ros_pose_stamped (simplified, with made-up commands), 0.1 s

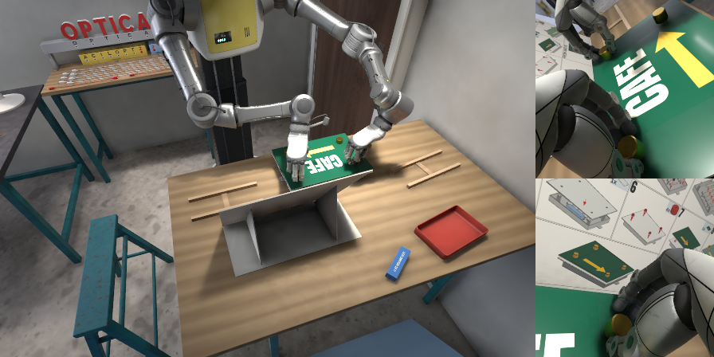R 666 -13 81, 0 1 -100, 75 -67 -1, 28, tips 15 29 135, 26 73 136, 7 73 136, -11 43 71. L 707 207 82, 0 0 -100, 11 99 0, 24, tips 15 -27 135, 25 -70 135, 6 -66 133, -11 -43 71. Base. Camera 1284 -437 819, -63 30 -71, 47 88 -4
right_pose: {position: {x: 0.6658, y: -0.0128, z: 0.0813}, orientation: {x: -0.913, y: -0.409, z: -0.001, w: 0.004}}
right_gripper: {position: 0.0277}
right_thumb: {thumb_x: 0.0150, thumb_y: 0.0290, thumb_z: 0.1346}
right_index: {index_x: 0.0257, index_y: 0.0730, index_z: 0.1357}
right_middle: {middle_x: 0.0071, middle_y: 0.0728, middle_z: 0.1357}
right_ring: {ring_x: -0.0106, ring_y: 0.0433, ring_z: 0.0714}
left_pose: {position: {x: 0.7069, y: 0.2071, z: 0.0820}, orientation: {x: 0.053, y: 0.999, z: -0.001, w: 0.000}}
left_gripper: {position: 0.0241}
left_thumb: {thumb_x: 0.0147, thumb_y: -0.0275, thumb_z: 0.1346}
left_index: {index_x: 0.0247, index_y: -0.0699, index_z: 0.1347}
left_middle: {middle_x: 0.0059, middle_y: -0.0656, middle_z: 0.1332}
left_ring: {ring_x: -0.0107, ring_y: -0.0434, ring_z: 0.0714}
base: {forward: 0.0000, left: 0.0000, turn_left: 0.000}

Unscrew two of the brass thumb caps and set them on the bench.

right_pose: {position: {x: 0.6657, y: -0.0110, z: 0.0827}, orientation: {x: -0.933, y: -0.360, z: 0.000, w: -0.002}}
right_gripper: {position: 0.0104}
right_thumb: {thumb_x: 0.0170, thumb_y: 0.0375, thumb_z: 0.1331}
right_index: {index_x: 0.0258, index_y: 0.0732, index_z: 0.1357}
right_middle: {middle_x: 0.0071, middle_y: 0.0723, middle_z: 0.1357}
right_ring: {ring_x: -0.0105, ring_y: 0.0432, ring_z: 0.0708}
left_pose: {position: {x: 0.7068, y: 0.2080, z: 0.0820}, orientation: {x: 0.052, y: 0.999, z: -0.002, w: 0.000}}
left_gripper: {position: 0.0277}
left_thumb: {thumb_x: 0.0148, thumb_y: -0.0283, thumb_z: 0.1344}
left_index: {index_x: 0.0258, index_y: -0.0722, index_z: 0.1360}
left_middle: {middle_x: 0.0069, middle_y: -0.0726, middle_z: 0.1352}
left_ring: {ring_x: -0.0107, ring_y: -0.0426, ring_z: 0.0714}
base: {forward: -0.0001, left: -0.0001, turn_left: 0.000}
